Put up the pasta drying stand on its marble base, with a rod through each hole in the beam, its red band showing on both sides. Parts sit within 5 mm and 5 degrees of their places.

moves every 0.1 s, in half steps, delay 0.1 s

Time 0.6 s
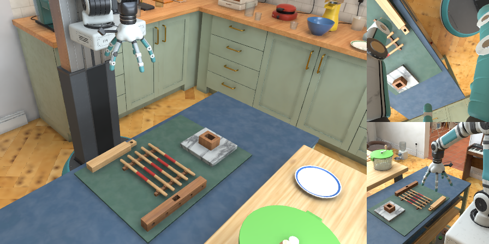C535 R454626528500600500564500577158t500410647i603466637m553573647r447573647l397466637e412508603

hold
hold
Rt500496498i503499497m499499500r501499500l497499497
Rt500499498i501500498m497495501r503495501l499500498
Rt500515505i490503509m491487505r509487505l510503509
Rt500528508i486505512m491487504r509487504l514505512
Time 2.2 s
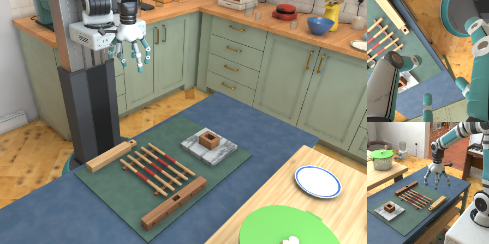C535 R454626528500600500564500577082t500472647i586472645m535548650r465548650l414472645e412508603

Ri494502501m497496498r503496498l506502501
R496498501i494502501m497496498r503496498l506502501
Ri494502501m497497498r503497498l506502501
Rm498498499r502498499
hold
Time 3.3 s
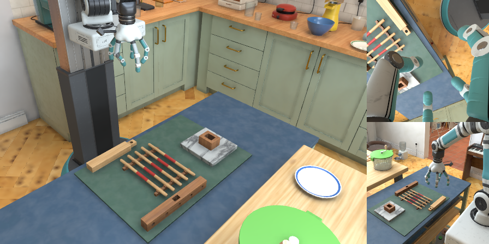C535 R453625525500600500564500577070t500474646i576475647m530542647r470542647l424475647e410508600

B514460498
B517454498
B519449497
B520444497
B521440496
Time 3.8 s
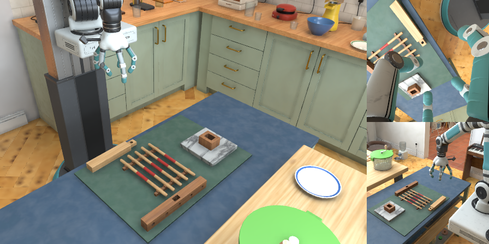C535 R444626505500600500565500576070t500474646i576475647m530542647r470542647l424475647e402508576

B522438496
B522436496
B523436497
B523436497
B522438496
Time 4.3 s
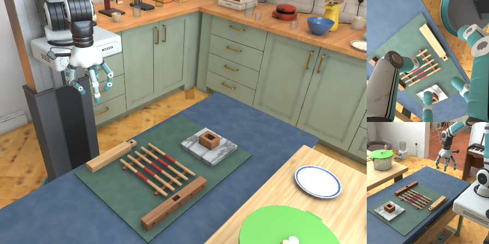C535 R428626466500600500566500575070t500474646i576475647m530542647r470542647l424475647e388508542

B521441496
B519446497
B517451497
B516456498
B514462498
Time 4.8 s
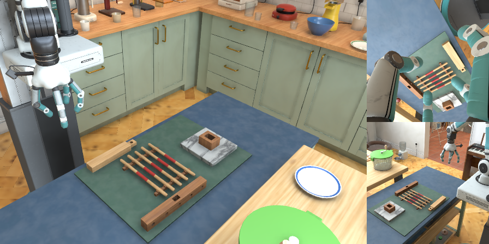C535 R414626434500600500567500574070t500474646i576475647m530541647r470541647l424475647e375508511

B511470498
B508478498
B505486499
hold
hold
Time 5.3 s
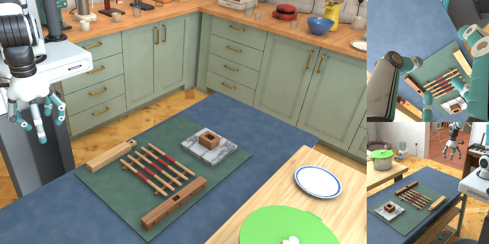C535 R407626418500600500568500574070t500474646i576475647m530541647r470541647l424475647e368508495

hold
hold
hold
R503510510498508501500
R512524526498516504500
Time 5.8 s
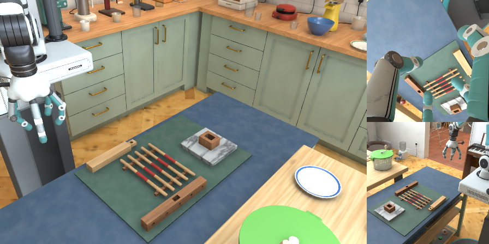C535 R407626419500600500568500574070t500474646i576475647m530541647r470541647l424475647e369508495

R525542544495526506500
R536556558492536509500
R543568568491542512500
R548572571491546512500
R550576573489548508500
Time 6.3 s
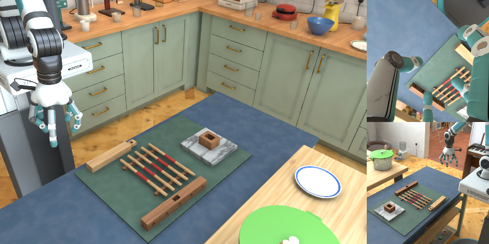C535 R414637429493600496583508556070t500474646i576475647m530541647r470541647l424475647e374509495

R551578574488548507500
R549578576491550504500
R548576577491550502500
R546576578490550497500
R543576578492550493500
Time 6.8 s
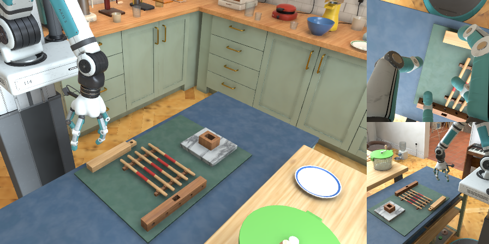C535 R429661452481598491598519507070t500474646i576475647m530541647r470541647l424475647e393516490

R537576580493550490500
R532576583493550488500
R525572584495550484500
R518566577495548484500
R510556563495542484500
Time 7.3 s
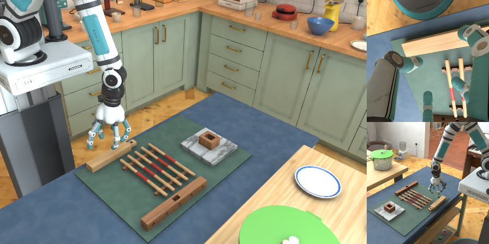C535 R439680473484598491593512465070t500474646i576475647m530541647r470541647l424475647e412526493

R504548549496536485500
R500536530500528490500
R497524512501518494500
R497512502
hold
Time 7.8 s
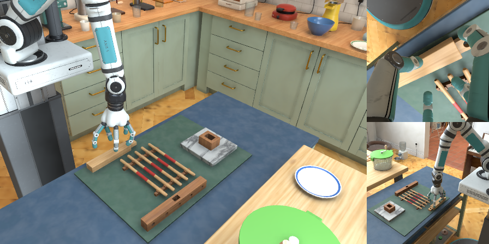C535 R442695487493599492576500435070t500474646i576475647m530541647r470541647l424475647e422533497

hold
R495516496500502500500
R492532496500504500500
R493538498
R496538498
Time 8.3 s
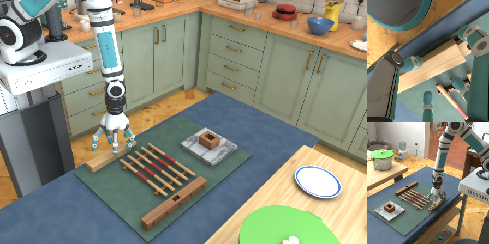C535 R441698486493599492575500434070t500474646i576475647m530541647r470541647l424475647e425537496

R497532500
R497524500
R497512500
hold
hold
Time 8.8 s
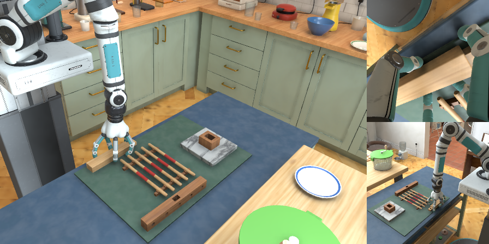C535 R441707486493599492575500433070t500474646i576475647m530541647r470541647l424475647e430544494

Ri499502500
hold
Ri499503499
hold
R500498497i499503500
hold
Ri500501502
Ri499502503
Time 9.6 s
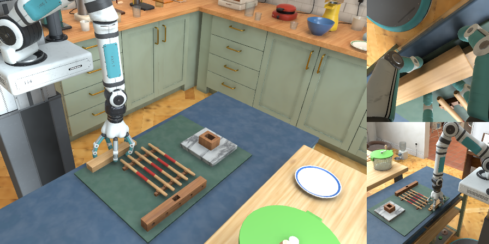C535 R441707486493599492575500434070t500474646i576475646m530541647r470541647l424475647e430544494

Ri498502503
Rt500510501i499501501m493491500r507491500l508503501
R498500501i499501499
Rt500512500i502501498m494492500r506492500l507502500
Rt500512498i504500497l506502499
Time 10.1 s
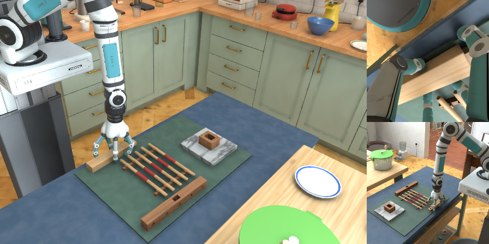C535 R441707486493600493575500434060t500478647i575475648m527537647r473537647l428476647e430544494

Rt500515496i504501497m497494499r503494499
Rt500518494m496491499r505490499
Rt500521490i499500500m495487498r506487498
Rt500522486i498499502m495485496r505485496
Rt500519487m496483496r505483496
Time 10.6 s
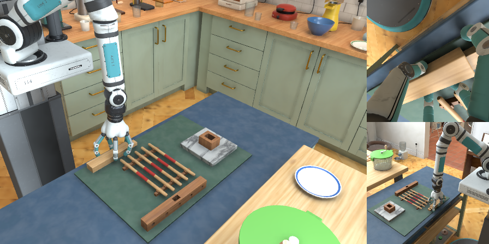C535 R441707486493599492575500433052t500485650i579476644m524536648r476536648l436479647e430544494

Rt500516488m497482495r504482495
hold
hold
Rt500506498i498501501m498496499r502496499
R497490500t500509496i497502501m497494498r503494497
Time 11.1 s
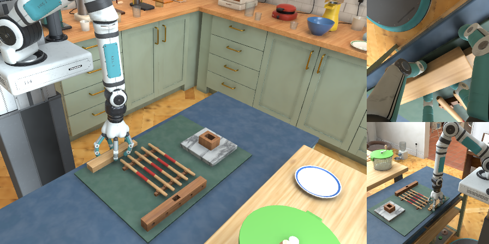C535 R441707486493599492575500433051t500484648i577474646m524534647r476534647l436479647e430544494

R497472500t500514494i496503501m496492497r504492496
R506458501502500499500t500519491m495489497r504490496
R518450501505502496500t500522488i501500500m495487496r505488496
R530450503508502497500t500524485m495485496r505486496
R544454505511502494500
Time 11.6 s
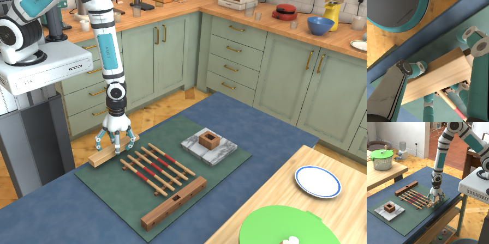C535 R444698486495600495574500433051t500485649i574477647m523535647r476535646l436479647e425537495

R556460508514502492500
R560464507514500489500
R570462507518500487500
R582458509522502483500
R590456510527502480500
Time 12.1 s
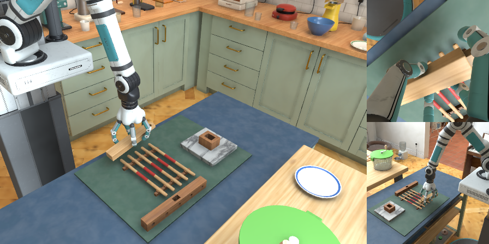C535 R462687489504599509574504432051t500486648i575476647m524535647r477536647l436479647e420532495

R594456509529500476500
R598458511533500470500
R604458512538502467500
R607456513541502462500
R608456511543502458500
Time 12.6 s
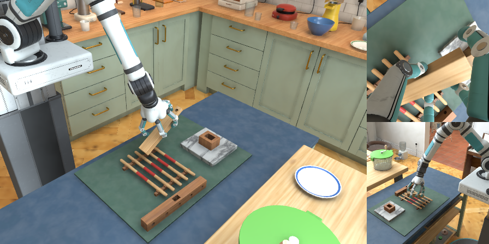C535 R491675493529587539574506433051t500486648i576476647m524536647r476536647l436479647e420534489

R607458513544502455500
R602462513542502453500
R596466515542504453500
R589472516544506455500
R578480514540504457500
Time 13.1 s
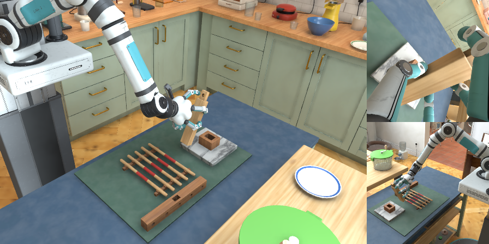C535 R521664498559547566574502433051t500486648i576476647m523536647r476536647l436479647e429549481

R558490511534504465500
R539498508527504472500
R516506505518502481500
R502510503512502489500
hold
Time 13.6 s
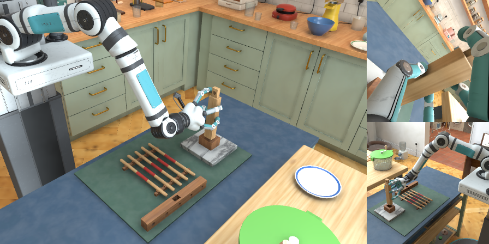C535 R534662501568512572573500431051t500486648i576476647m523536647r476536647l436479647e438569478

hold
R496498501
hold
hold
R497498502
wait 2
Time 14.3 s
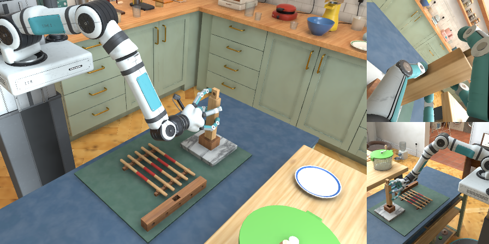C535 R534663501569510572572500431051t500486648i576476647m523536647r476536647l436479647e439571478

hold
R496498505
R496500511
R497500512
R498498511
R498498507
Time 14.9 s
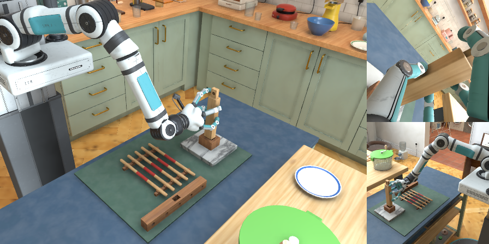C535 R534663503569510572572500431051t500486648i576476647m523536647r476536647l436479647e439571479

hold
R497502500
R497508500
R497510500
R497508500
